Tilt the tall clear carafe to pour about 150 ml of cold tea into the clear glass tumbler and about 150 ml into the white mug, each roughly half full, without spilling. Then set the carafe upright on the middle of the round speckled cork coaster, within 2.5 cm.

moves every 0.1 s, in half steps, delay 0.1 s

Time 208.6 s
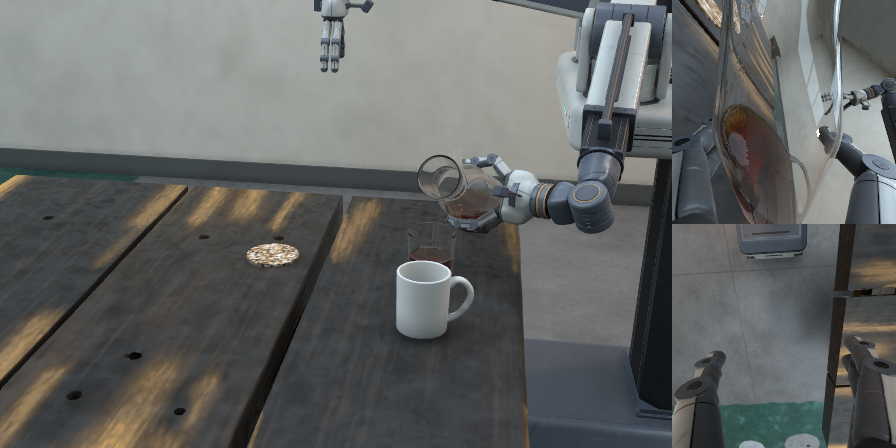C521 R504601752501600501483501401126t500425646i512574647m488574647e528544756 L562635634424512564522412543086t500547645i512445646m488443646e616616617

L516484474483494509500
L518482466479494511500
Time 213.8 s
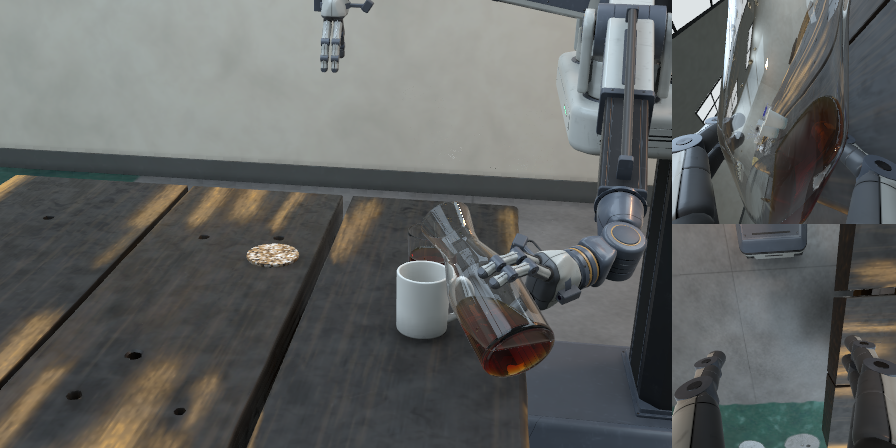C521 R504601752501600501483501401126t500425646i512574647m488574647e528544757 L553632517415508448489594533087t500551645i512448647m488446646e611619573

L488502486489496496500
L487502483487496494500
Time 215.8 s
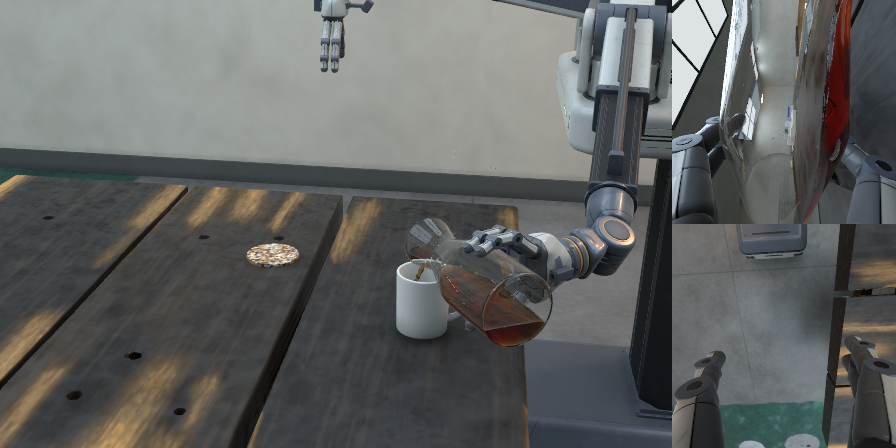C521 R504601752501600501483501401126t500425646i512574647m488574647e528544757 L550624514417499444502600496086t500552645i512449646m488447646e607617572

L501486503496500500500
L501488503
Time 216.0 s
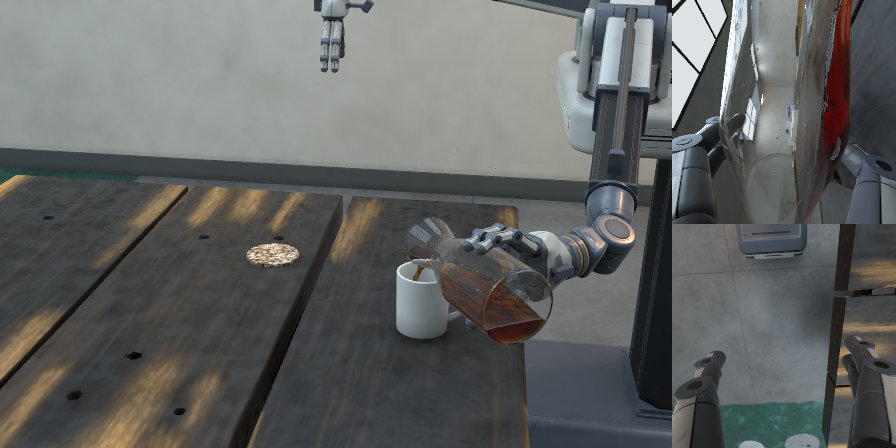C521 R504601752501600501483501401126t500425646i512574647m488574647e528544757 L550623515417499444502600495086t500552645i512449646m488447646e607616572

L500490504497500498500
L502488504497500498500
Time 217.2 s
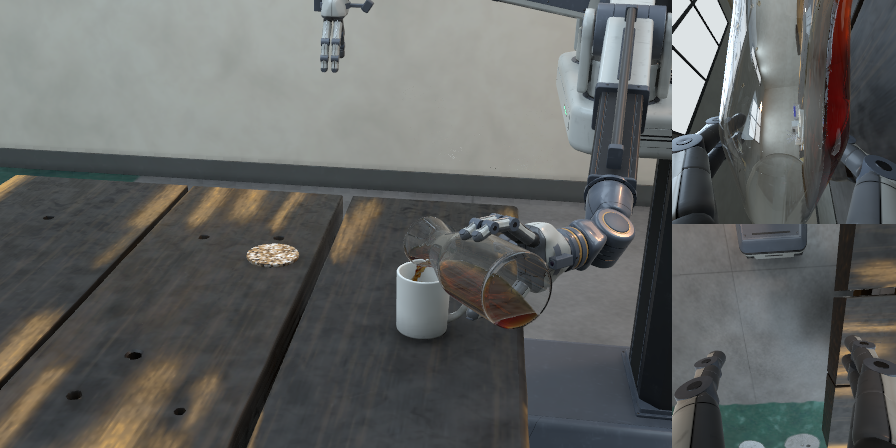C521 R504601752501600501483501401126t500425646i512574647m488574647e528544757 L549619516417497444505599486086t500552645i512449646m488447646e607614573

L501490505496500500500
L502490504
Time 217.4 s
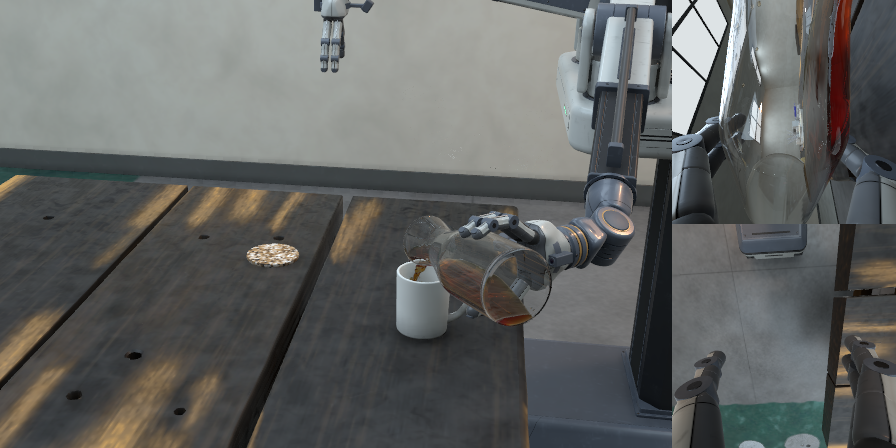C521 R504601752501600501483501401126t500425646i512574647m488574647e528544757 L549619516417496444506599485086t500552645i512449646m488447646e607614574

L502496501502500501500
L503504499508500502500
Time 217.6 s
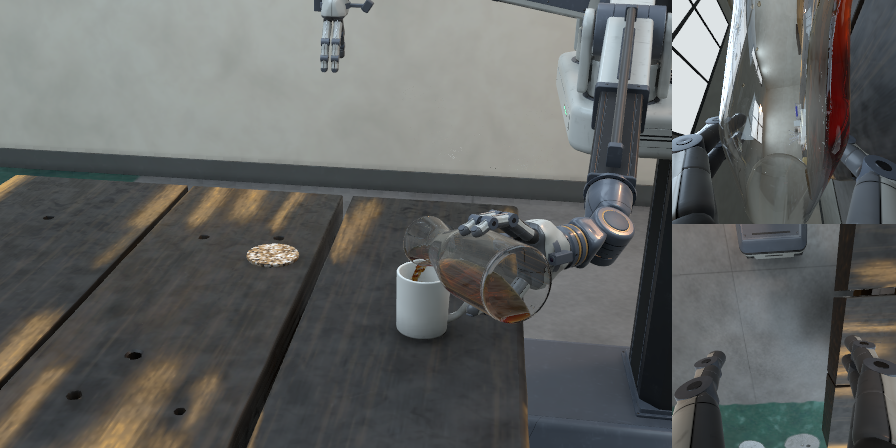C521 R504601752501600501483501401126t500425646i512574647m488574647e528544757 L549619516417496444505599484086t500552645i512449646m488447646e607614574

L504514498514500504500
L504520498517500506500
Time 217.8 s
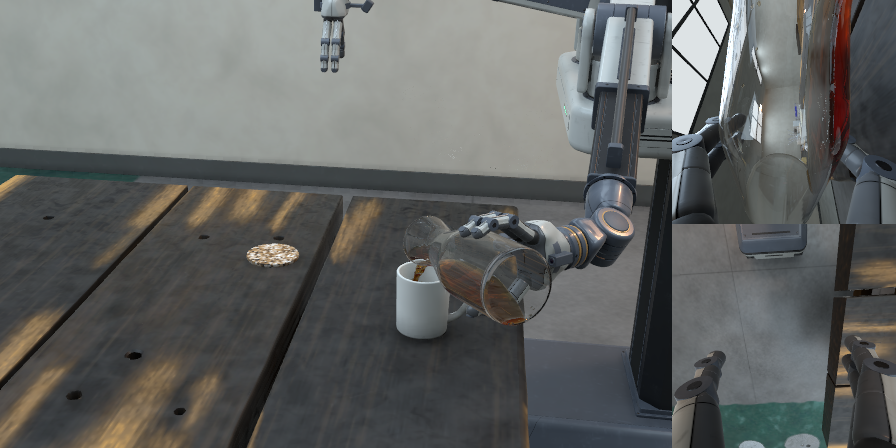C521 R504601752501600501483501401126t500425646i512574647m488574647e528544757 L549620516417497444504599488086t500552645i512449646m488447646e607615573

L503526499523500509500
L502532501527500509500
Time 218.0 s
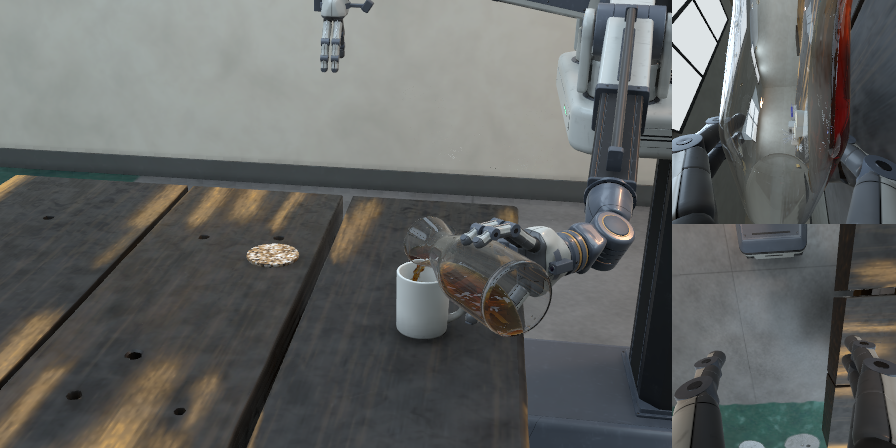C521 R504601752501600501483501401126t500425646i512574647m488574647e528544757 L550623515417498444502600495086t500552645i512449646m488447646e607617573

L502534504527500509500
L500532507527500509500
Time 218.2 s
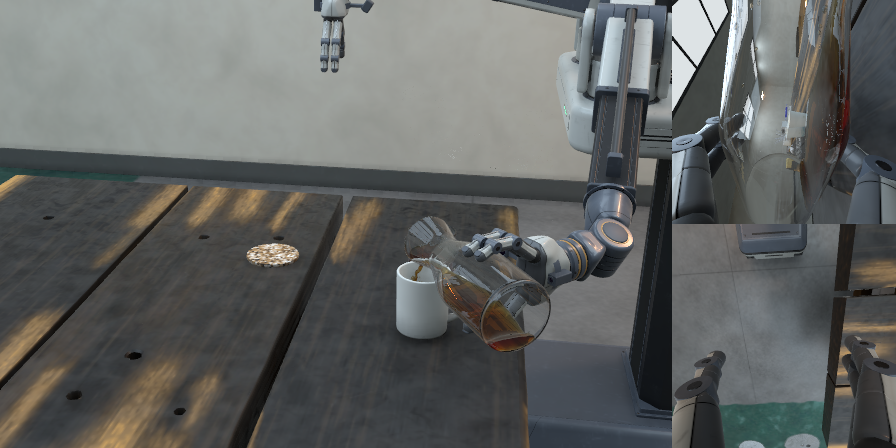C521 R504601752501600501483501401126t500425646i512574647m488574647e528544757 L550626515417500444499600503086t500552645i512449646m488447646e607618573

L500524507527500509500
L499514506527500509500
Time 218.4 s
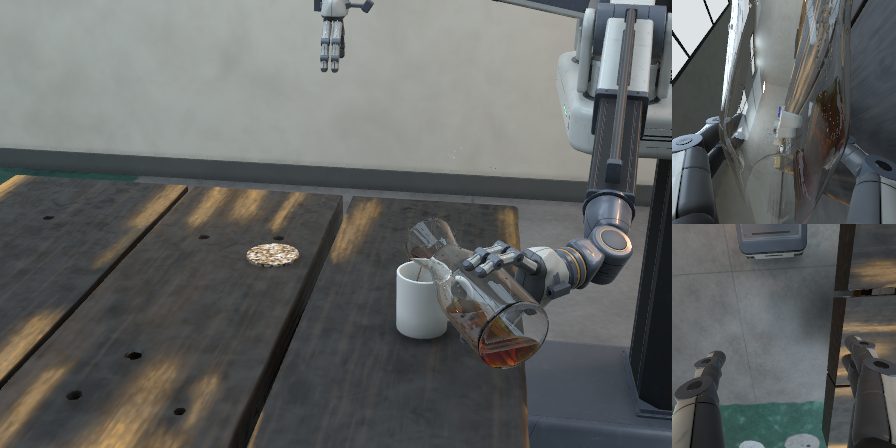C521 R504601752501600501483501401126t500425646i512574647m488574647e528544757 L550631516417503444495599513086t500552645i512449646m488447646e607621573

L501504505527500509500
L500496507525500508500
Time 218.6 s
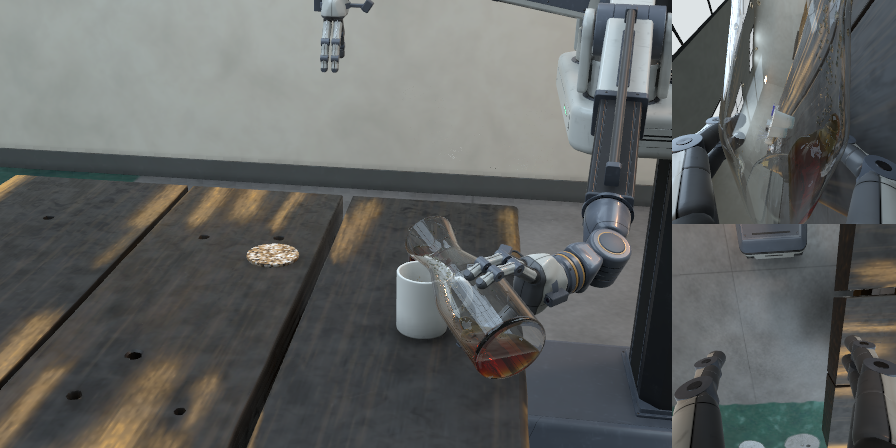C521 R504601752501600501483501401126t500425646i512574647m488574647e528544757 L549633516417506445491597523086t500552645i512449646m488447646e607621573

L500494507524500507500
L496490507521500508500
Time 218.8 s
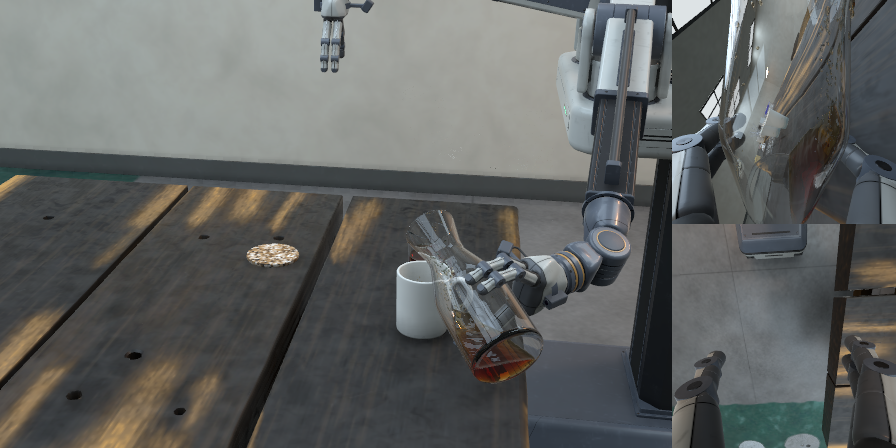C521 R504601752501600501483501401126t500425646i512574647m488574647e528544757 L549634517417509446487593534086t500552645i512449646m488447646e607620573

L483476509519500507500
L465462512519502507500
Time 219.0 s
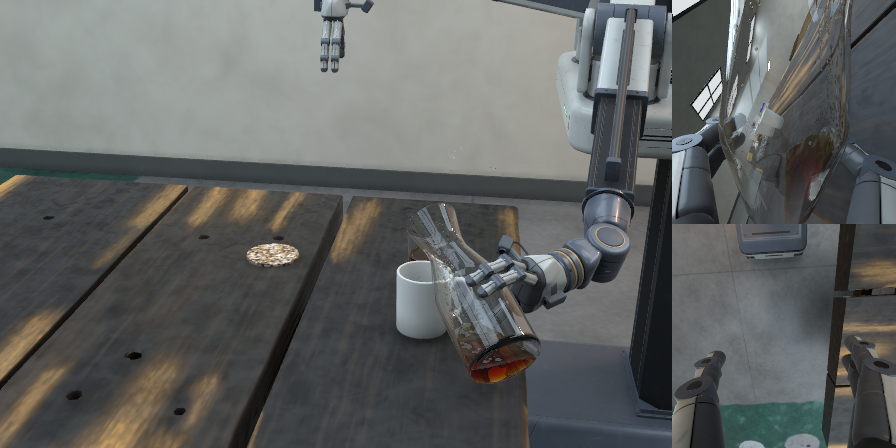C521 R504601752501600501483501401126t500425646i512574647m488574647e528544757 L549634517416510446485590540086t500552645i512449646m488447646e606619573

L446452516519502507500
L434448516521502508500
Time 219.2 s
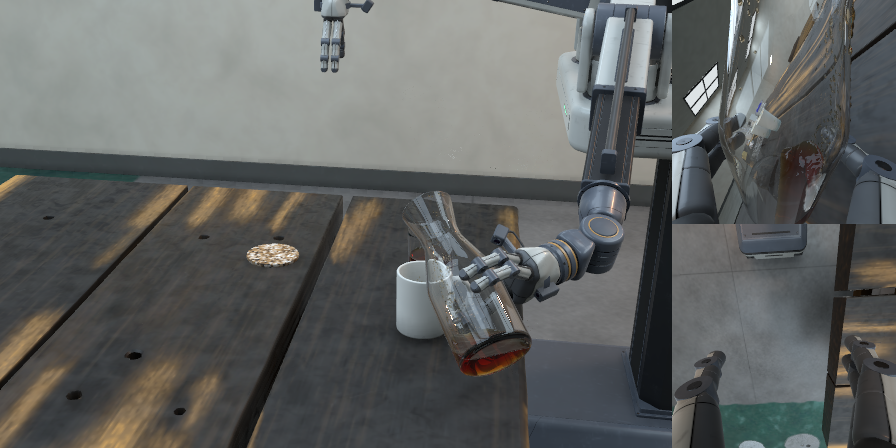C521 R504601752501600501483501401126t500425646i512574647m488574647e528544757 L545630518416512447483587547086t500552645i512449646m488447646e604616574

L426446518522504506500
L420448520522504506500
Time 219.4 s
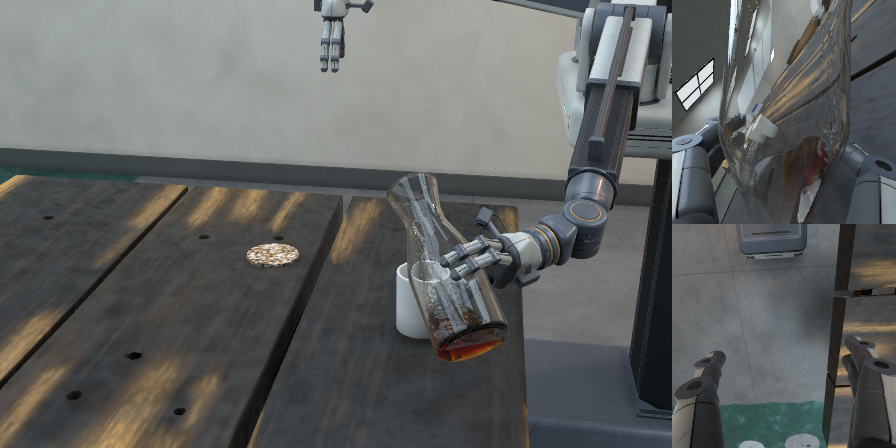C521 R504601752501600501483501401126t500425646i512574647m488574647e528544757 L538626520415513449481582554086t500552645i512449646m488447646e598611574

L417450525519504507500
L416452527519502507500
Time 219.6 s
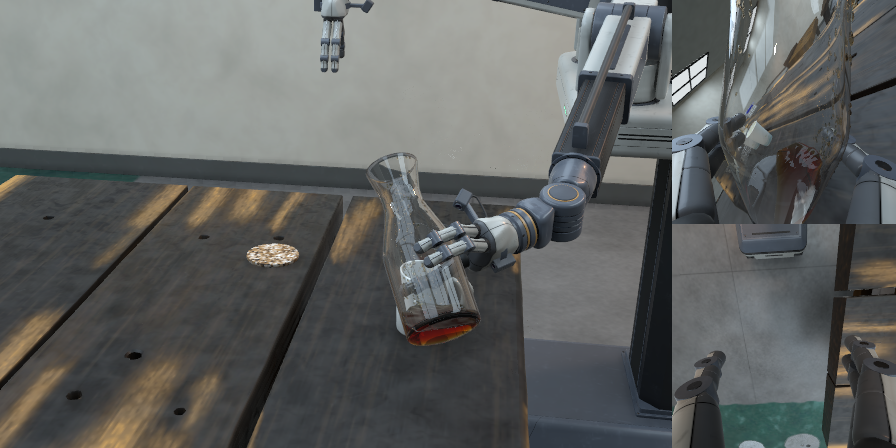C521 R504601752501600501483501401126t500425646i512574647m488574647e528544757 L529621522414516452480577561086t500552645i512449646m488447646e591605574

L417454529519502507500
L416454531517504506500
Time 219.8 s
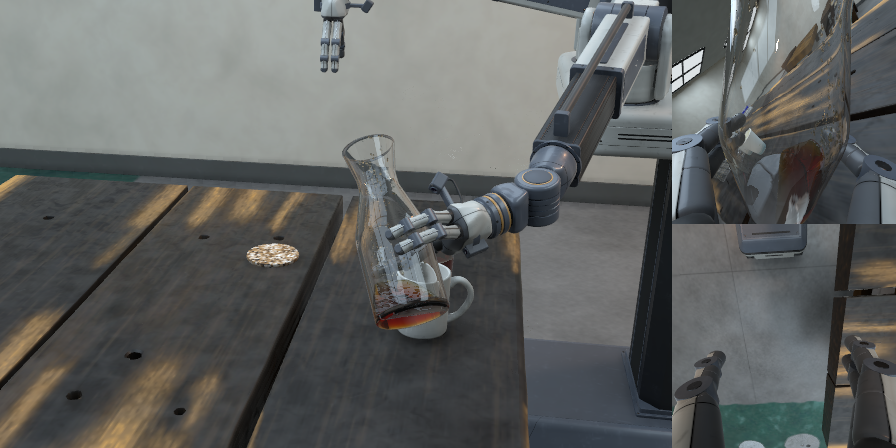C521 R504601752501600501483501401126t500425646i512574647m488574647e528544757 L517615525413517454478570568086t500552645i512449646m488447646e580599576

L418456535517504506500
L420458540517504506500
